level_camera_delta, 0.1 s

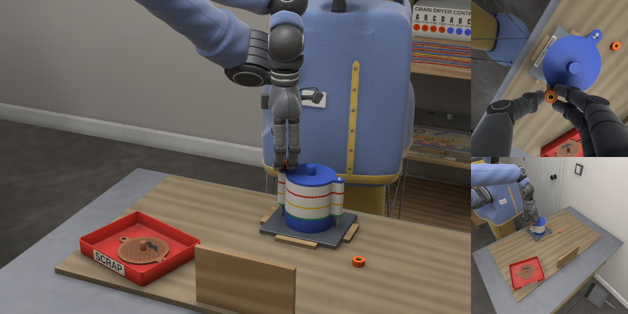R 99 705 1560, -1 100 -1, 12 -1 -99, 13, tips 0 -19 177, 15 17 178, -15 16 177. Base. Camera 874, 0 41 91, 100 1 0

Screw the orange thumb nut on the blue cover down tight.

R500499500500498500487t500504499i500497499m500498500 B500500500
